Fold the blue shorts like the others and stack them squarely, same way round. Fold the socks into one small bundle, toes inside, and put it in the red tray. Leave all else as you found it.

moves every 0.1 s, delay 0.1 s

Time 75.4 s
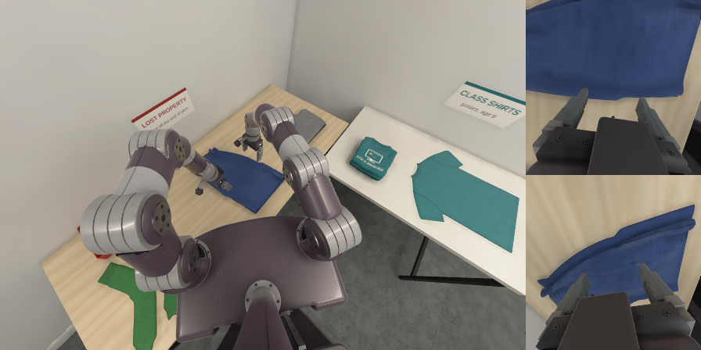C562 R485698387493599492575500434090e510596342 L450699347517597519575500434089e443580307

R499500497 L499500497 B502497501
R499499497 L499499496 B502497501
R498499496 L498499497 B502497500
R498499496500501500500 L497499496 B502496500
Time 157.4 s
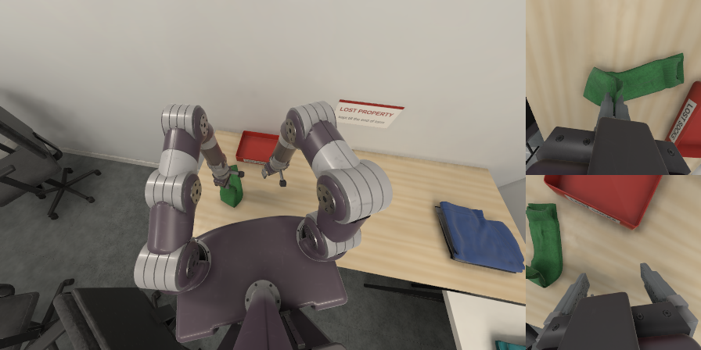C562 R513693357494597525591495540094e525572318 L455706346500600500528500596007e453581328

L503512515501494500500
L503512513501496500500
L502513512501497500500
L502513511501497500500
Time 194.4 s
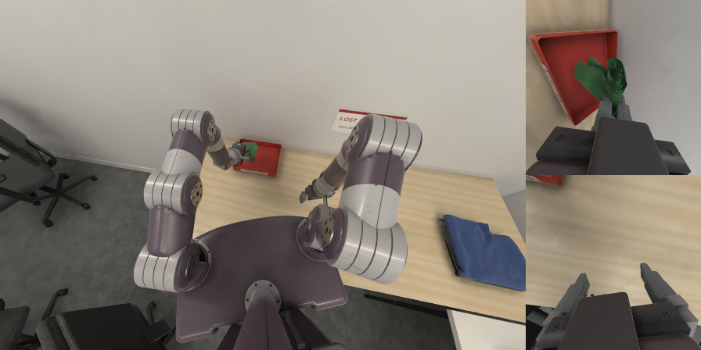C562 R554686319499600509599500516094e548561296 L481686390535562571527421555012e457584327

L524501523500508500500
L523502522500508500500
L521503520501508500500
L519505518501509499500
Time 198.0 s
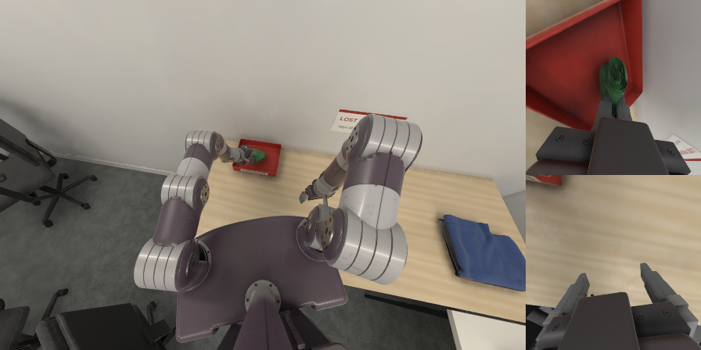C562 R554686319499600509599500516094e548561296 L487710396550572548552430550012e454608333

L497509495496500504500
L497510495496500504500
L497509496496500504500
L496509496496500505500
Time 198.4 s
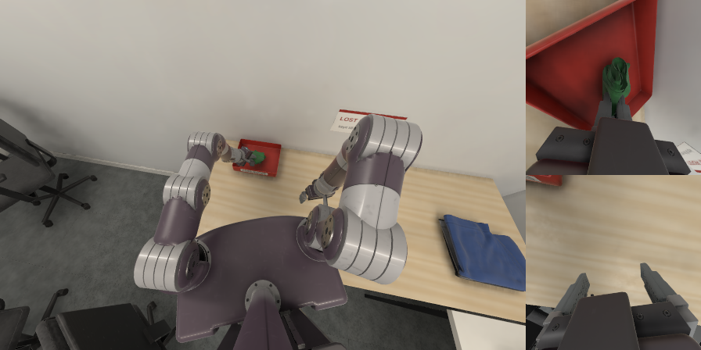C562 R554686319499600509599500516094e548561296 L486714395546577544555436554012e455610333

L496510496496500505500
L497509497496500505500
L497509496496500504500
L498508497496500504500
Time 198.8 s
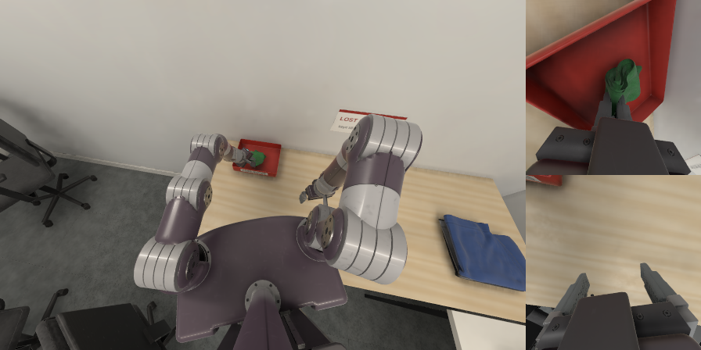C562 R554686319499600509599500516094e548561296 L485719394540583539559444558012e456613333

L498507497497500503500
L498505498498500503500
L498505498498500503500
hold
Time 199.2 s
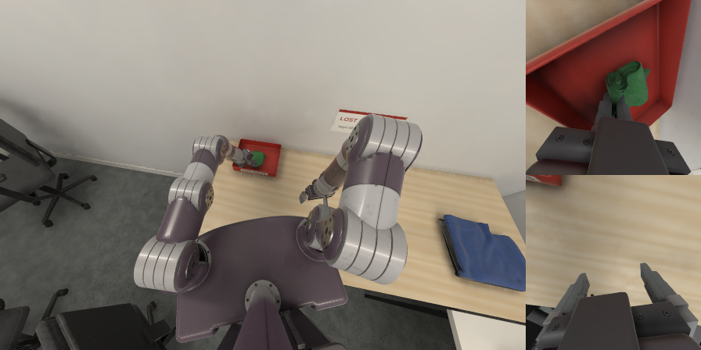C562 R554686319499600509599500516094e548561296 L484722393536586536562449560012e457615333

hold
hold
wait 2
L500501498499500500510
hold
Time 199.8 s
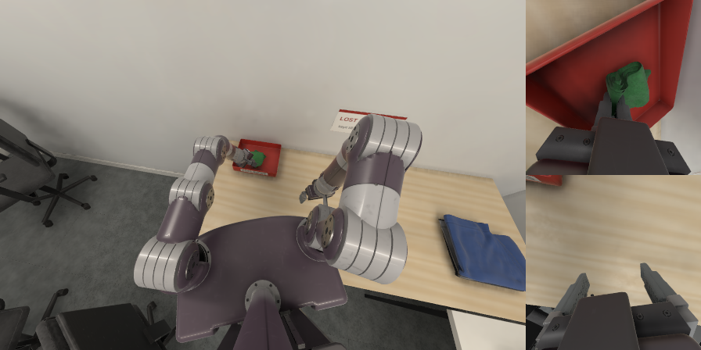C562 R554686319499600509599500516094e548561296 L484722394536586535562450560018e457616333

L500500498500501500490
hold
L499499498500500500500
hold
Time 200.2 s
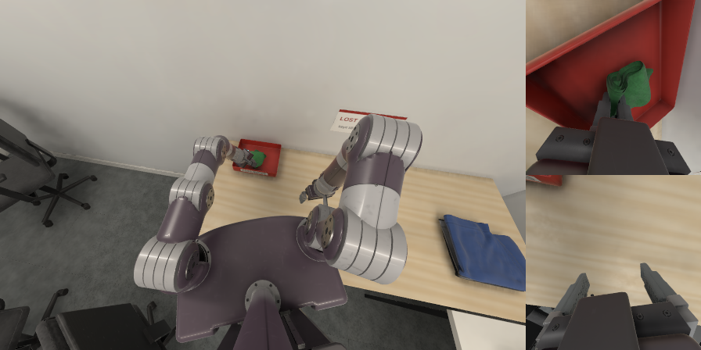C562 R554686319499600509599500516094e548561296 L484722393536587535562450560015e457616333

L499499498500500500511
hold
hold
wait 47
L500499499500500500512
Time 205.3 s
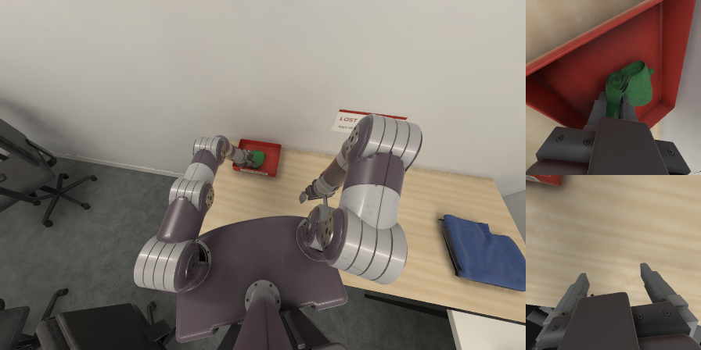C562 R554686319499600509599500516094e548561296 L484722393536587535562450560026e457616333

L499499498
hold
hold
L500499499500500500507
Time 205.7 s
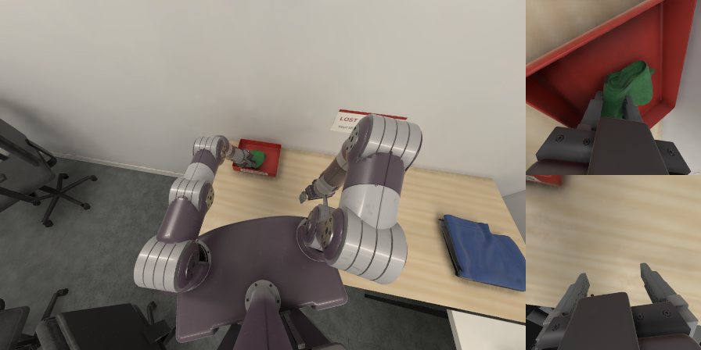C562 R554686319499600509599500516094e548561296 L484722393536587535562450560038e457615333

L499498499
L498496498
L497492496
L497488496
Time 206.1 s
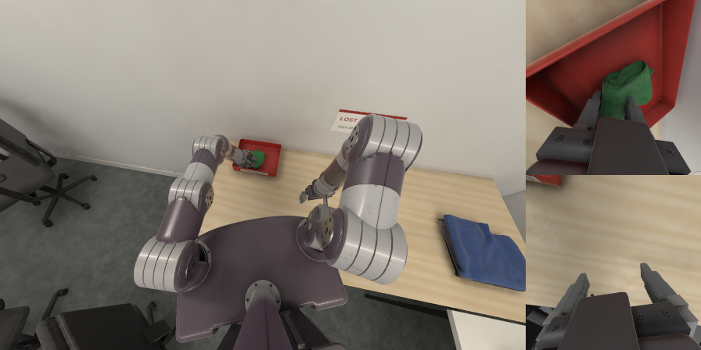C562 R554686319499600509599500516094e548561296 L483721392536587534562450560045e457615333

L496486495
L496484495500500500503
L495483495
L495484495
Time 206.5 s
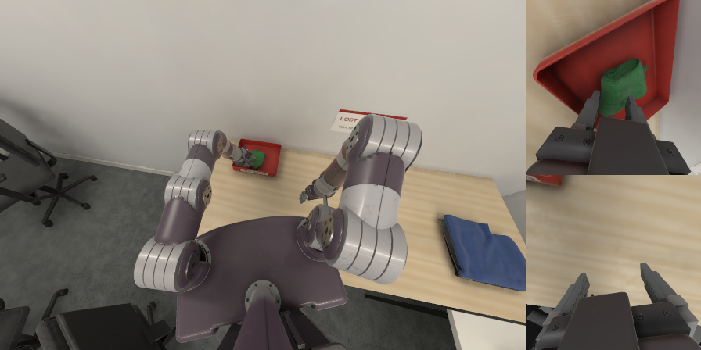C562 R554686319499600509599500516094e548561296 L482715391536587535562450560048e456608333

L495484494
L495484494500500500505
L495483494
L496482494
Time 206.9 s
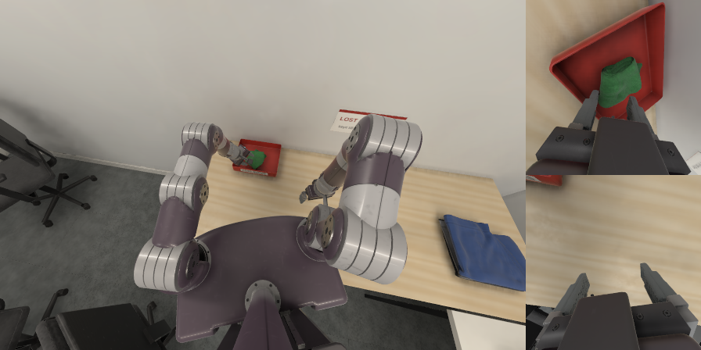C562 R554686319499600509599500516094e548561296 L480708389536587535562450560053e455600333

L495482494
L495483494
L497489496
L499496498500500500503
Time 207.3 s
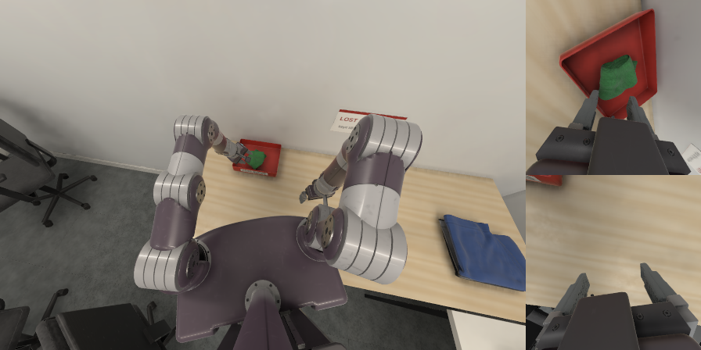C562 R554686319499600509599500516094e548561296 L478701387536587535562450560053e454592331

hold
hold
hold
L499499498
hold
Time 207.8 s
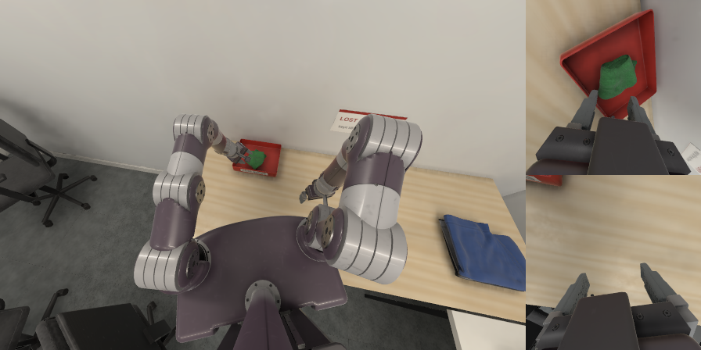C562 R554686319499600509599500516094e548561296 L478701387536587535562450560056e453592331

hold
L500499499
L499499498500500500503
L495496493499499500500
L489493488499498501504
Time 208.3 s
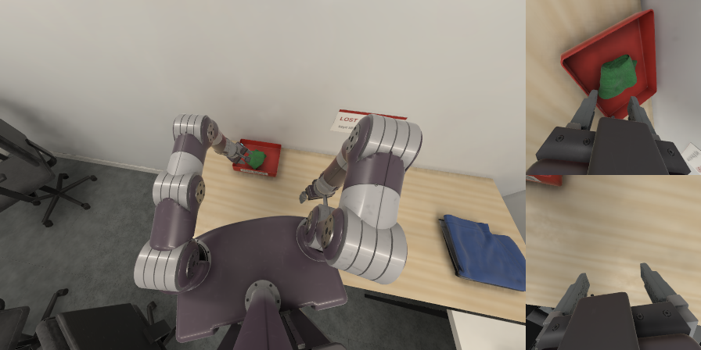C562 R554686319499600509599500516094e548561296 L478701387536587535562450560059e453591331

L485491484499498501500
L483490480498498501506
L482489478498497501500
L480489477498497502506
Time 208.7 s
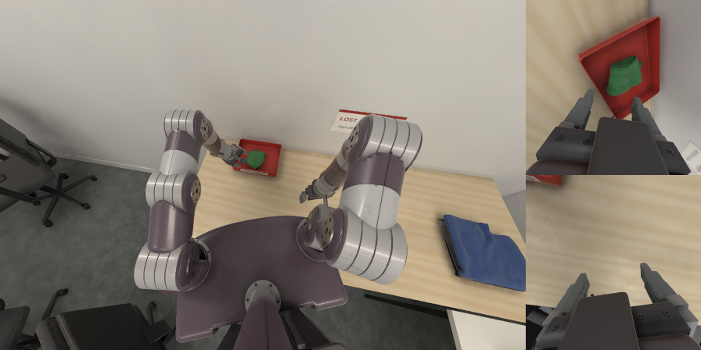C562 R554686319499600509599500516094e548561296 L472698381534588534561452563069e450585329

L479488476498497502500
L478487475498497502506
L478487474498496502500
L478487474497496502506
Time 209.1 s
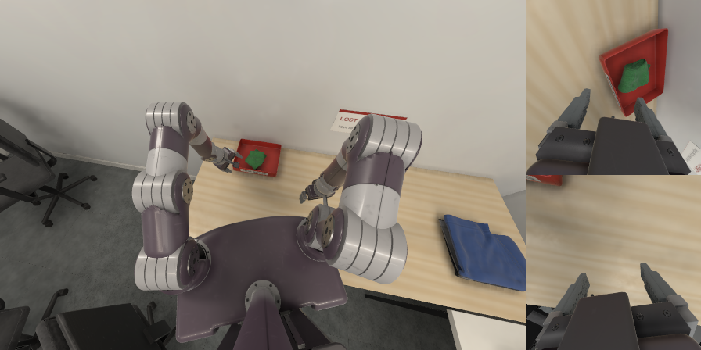C562 R554686319499600509599500516094e549561296 L463692371530590533559455567081e445576325

L479488474497497502500
L480489476498497502504
L481489478498497502500
L483490480498497502503
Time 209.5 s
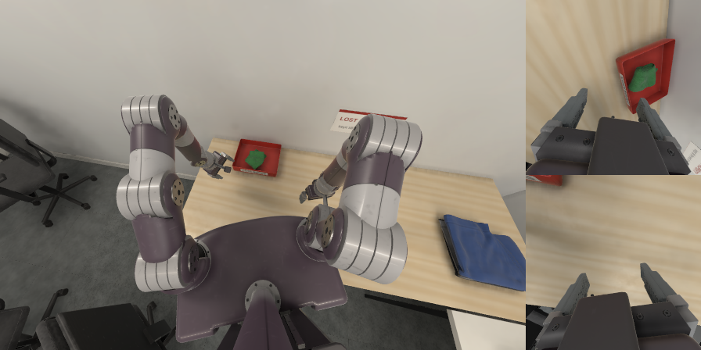C562 R554686319499600509599500516094e549561296 L453687360525591532556459572091e440569320

L485492482498498501500
L488493485498498501500
L493495491
hold
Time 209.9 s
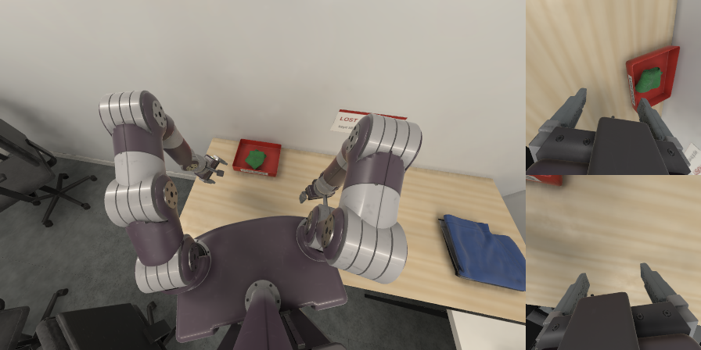C562 R554686319499600509599500516094e549561296 L447684353522593531554462575094e437564316

hold
hold
hold
hold
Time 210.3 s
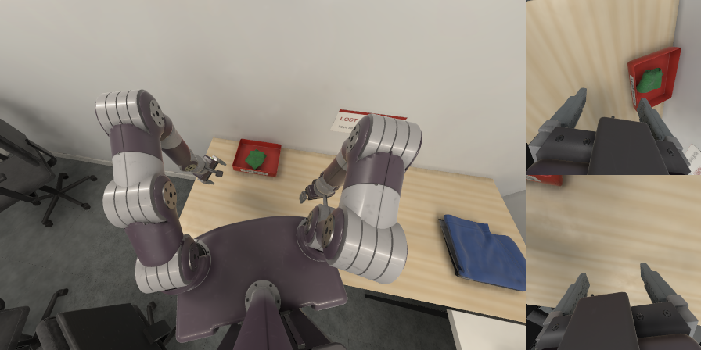C562 R554686319499600509599500516094e549561296 L446683352522593530554463575094e436563315

hold
hold
hold
hold
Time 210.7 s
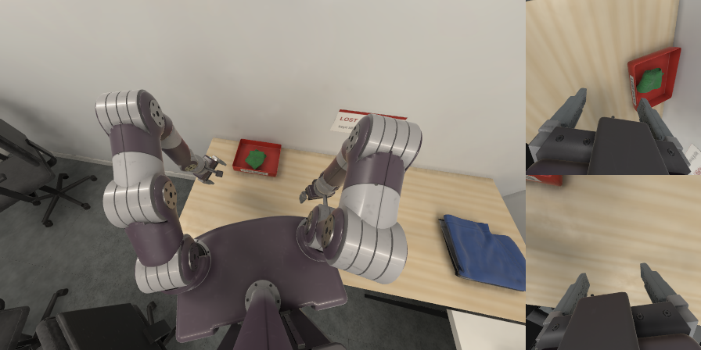C562 R554686319499600509599500516094e549561296 L446683352522593530554463575094e436563316

hold
hold
hold
hold
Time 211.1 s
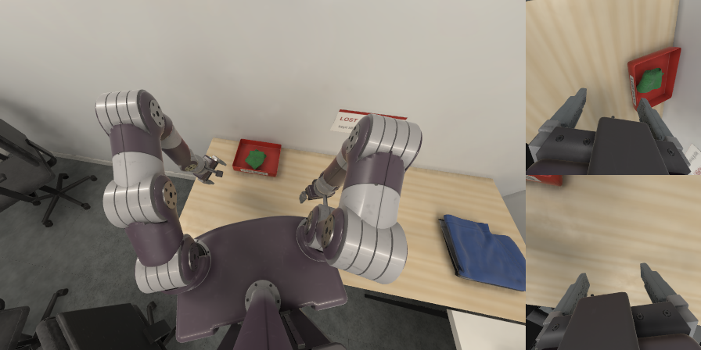C562 R554686319499600509599500516094e549561296 L446683352522593530554463575094e436563316

done
